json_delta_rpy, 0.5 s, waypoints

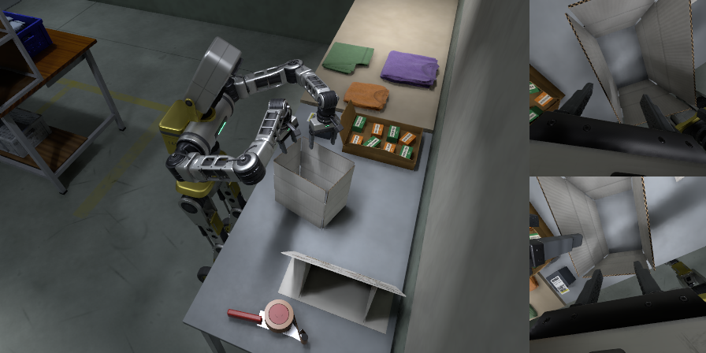R 372 60 344, 18 10 -98, -36 -92 -16, 56. L 494 121 328, 1 -11 -99, -82 -57 6, 84. Base. Camera 645 -933 1411, -23 59 -77, 95 32 -4

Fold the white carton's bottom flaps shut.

{"right": {"position": {"x": -56.3, "y": 61.7, "z": -23.4}, "rotation": {"roll": 4.1, "pitch": -6.1, "yaw": -0.5}}, "left": {"position": {"x": 66.3, "y": -57.0, "z": -7.7}, "rotation": {"roll": -5.4, "pitch": -5.8, "yaw": -41.2}, "grip": 1.00}}
